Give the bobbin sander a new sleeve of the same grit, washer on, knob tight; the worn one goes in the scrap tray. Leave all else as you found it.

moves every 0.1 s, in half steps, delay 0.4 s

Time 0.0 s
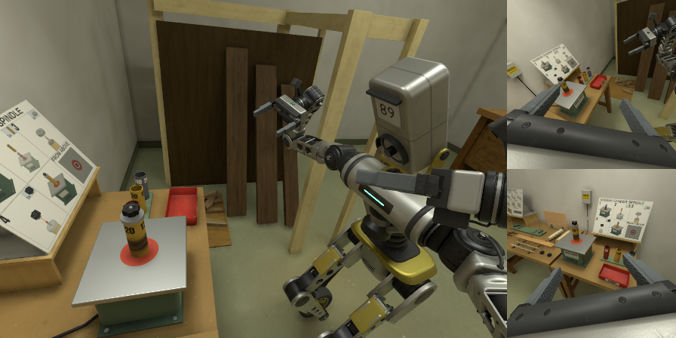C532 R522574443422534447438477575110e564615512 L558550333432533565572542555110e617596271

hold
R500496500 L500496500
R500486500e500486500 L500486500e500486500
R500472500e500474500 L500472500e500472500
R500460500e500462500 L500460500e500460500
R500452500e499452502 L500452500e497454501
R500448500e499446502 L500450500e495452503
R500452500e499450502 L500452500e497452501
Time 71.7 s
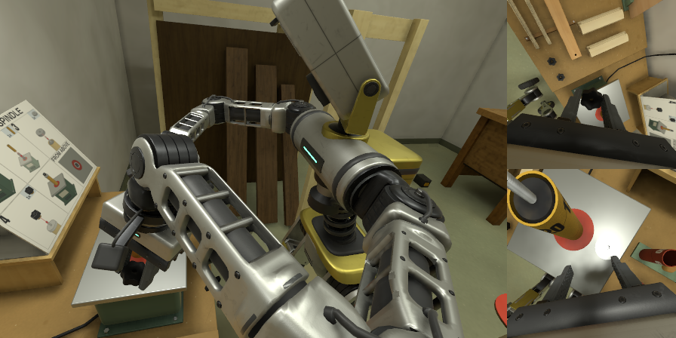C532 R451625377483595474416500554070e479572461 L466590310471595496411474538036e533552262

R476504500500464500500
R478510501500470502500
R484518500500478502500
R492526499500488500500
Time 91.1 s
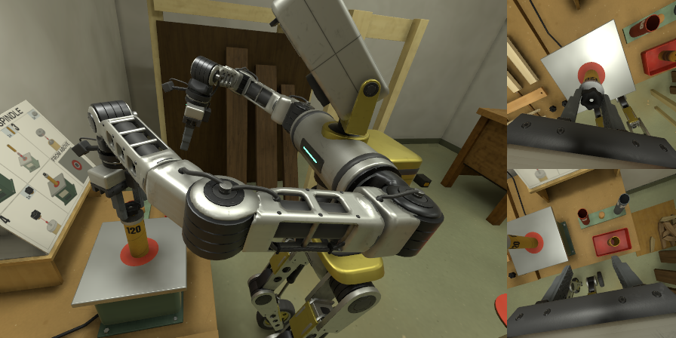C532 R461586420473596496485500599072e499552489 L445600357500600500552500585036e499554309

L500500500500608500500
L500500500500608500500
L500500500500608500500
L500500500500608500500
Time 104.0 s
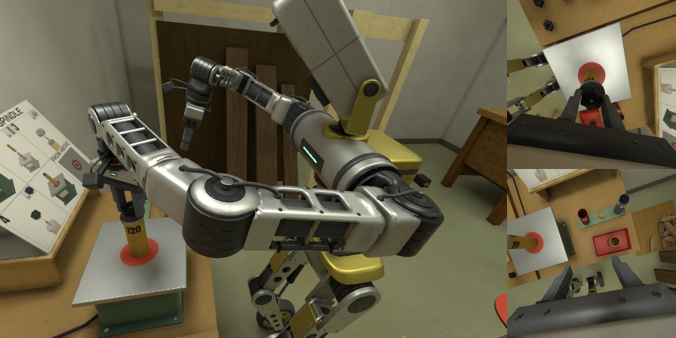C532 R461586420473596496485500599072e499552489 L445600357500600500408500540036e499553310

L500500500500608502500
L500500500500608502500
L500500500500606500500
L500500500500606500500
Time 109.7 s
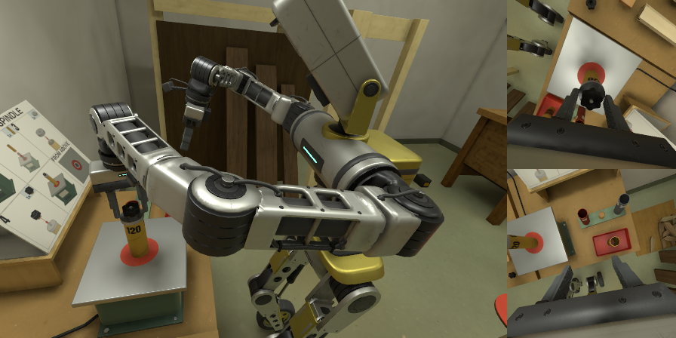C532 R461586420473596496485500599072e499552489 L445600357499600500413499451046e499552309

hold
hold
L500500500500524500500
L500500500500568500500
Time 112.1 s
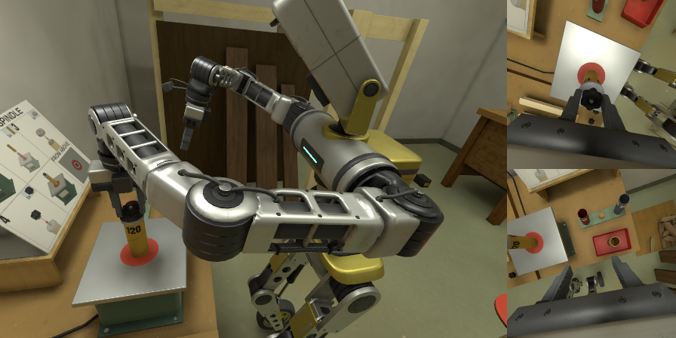C532 R461586420473596496485500599072e499552489 L445601357500600500597500525036e499555310

L500500500500610502500
L500500500500610502500
L500500500500612500500
L500500500500612500500
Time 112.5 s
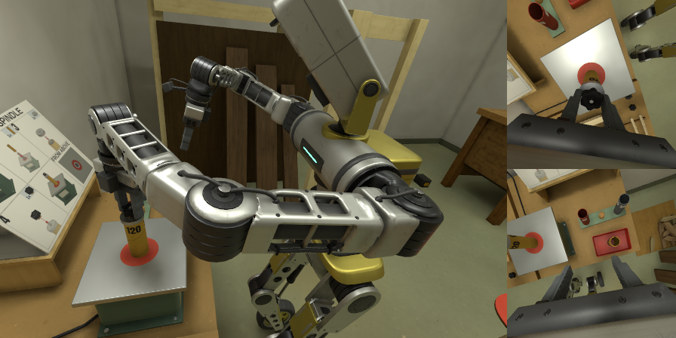C532 R461586420473596496485500599072e499552489 L445601357500600500584500446036e499555310

L500500500500602500500
L500500500500586500500
L500500500500570500500
L500500500500556500500
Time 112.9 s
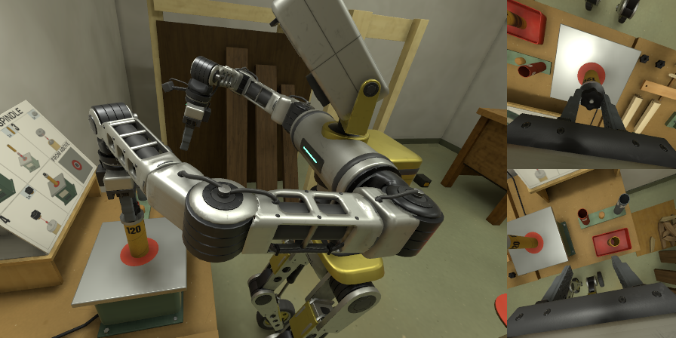C532 R461586420473596496485500599072e499552489 L445601357500600500518500402036e499556310

L500500500500538500500
L500500500500518500500
hold
hold
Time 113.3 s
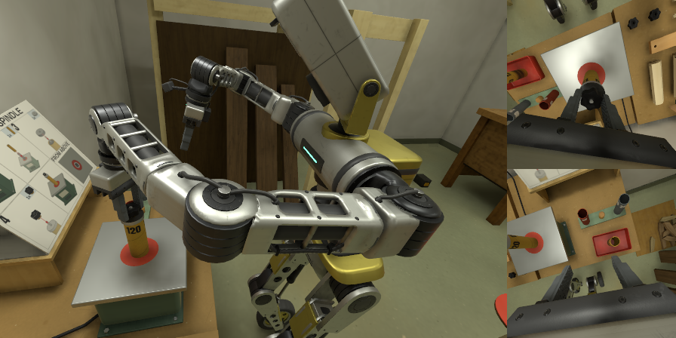C532 R461586420473596496485500599072e499552489 L445601357500600500465500406036e499556310

L500500500500502500537
hold
hold
hold
L500492500500498502500
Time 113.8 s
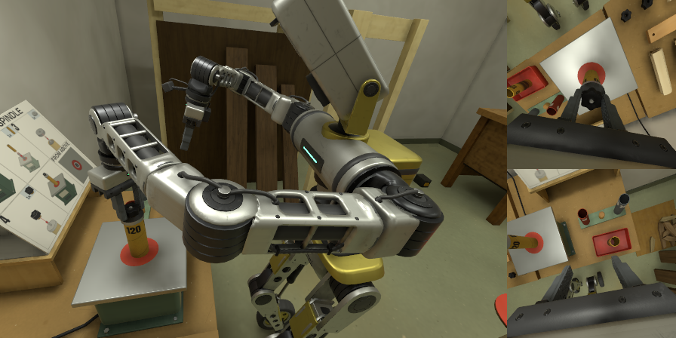C532 R461586420473596496485500599072e499552489 L445601357500600500451500413035e499556310

L500478500501496504500
L502454498503492508500
L507432493504486512500
L523430476504480516500
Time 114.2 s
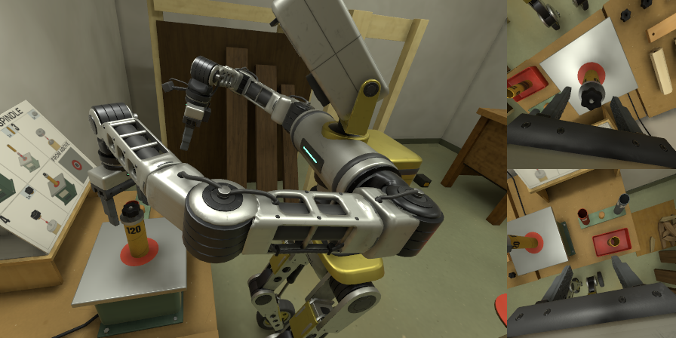C532 R461586420473596496485500599072e499552489 L445601357500600500450500413072e499556310

L546448455504478516500
L563466436504478516500
L572476430504480516500
L573482432502480516500
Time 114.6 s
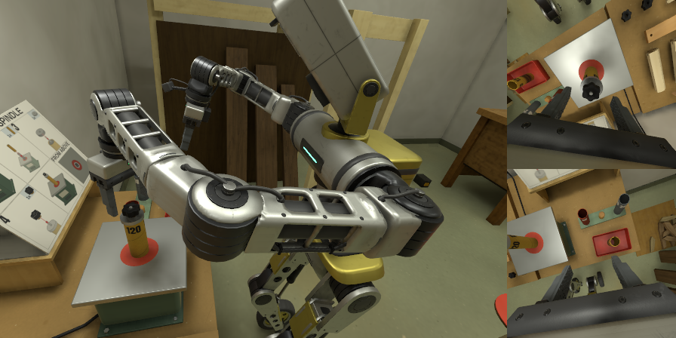C532 R461586420473596495485500599072e499552489 L446591356494600502456499410072e500551307

L567486437502482514500
L555488447504486512500
L539492462503490508500
L523496478500494502500
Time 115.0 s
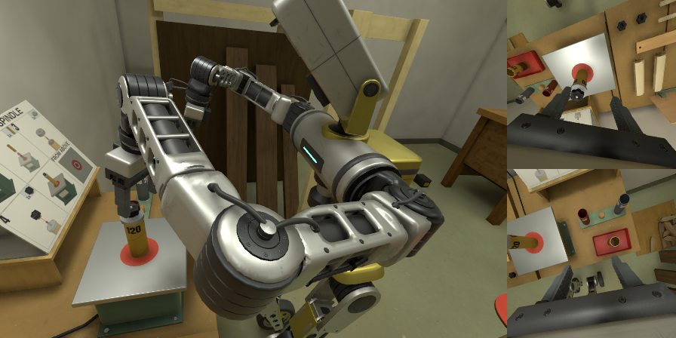C532 R461586420473596495485500599072e499552489 L458583344481598503471497404072e509549287

L511498492500496500500
hold
hold
R500500500
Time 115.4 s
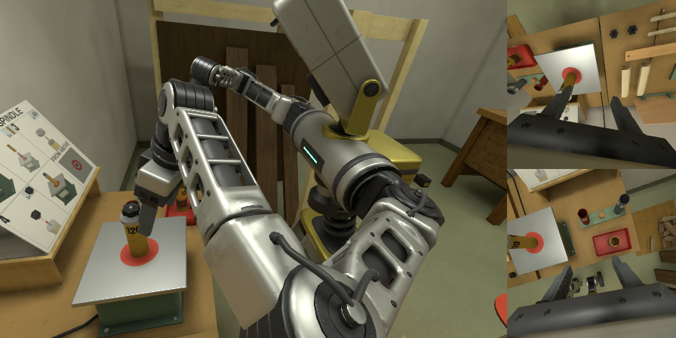C532 R462586420473596495485500599072e499552489 L470580333471596503482497402072e520549272

hold
hold
hold
hold
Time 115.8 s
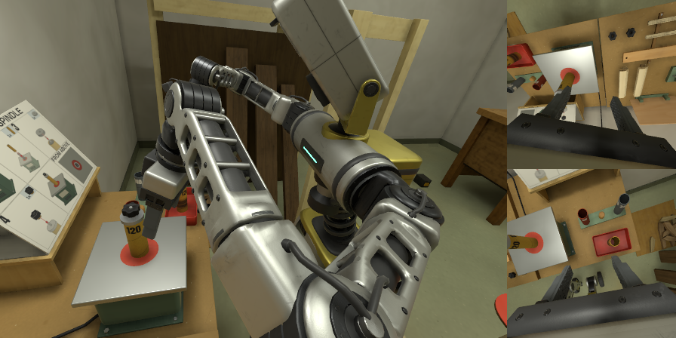C532 R461586420473596496485500599072e499552489 L471579332471596502484497401072e522549271

hold
hold
hold
hold
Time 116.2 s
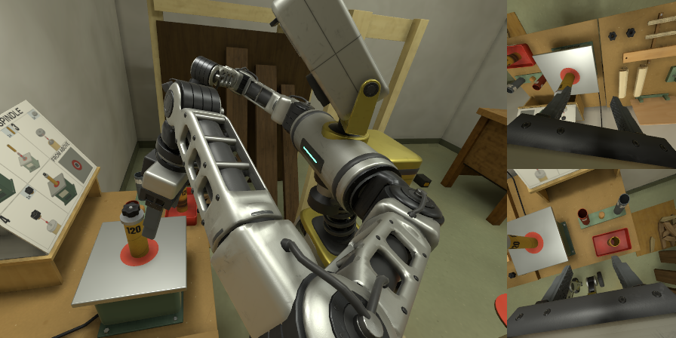C532 R461586420473596496485500599072e499552489 L471580332471596502483497401072e522549271

hold
hold
hold
hold
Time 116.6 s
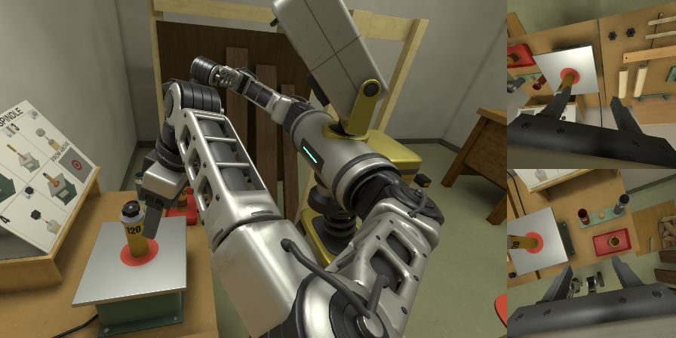C532 R461586420473596496485500599072e499552489 L471580332471596502483497401072e522549271

done
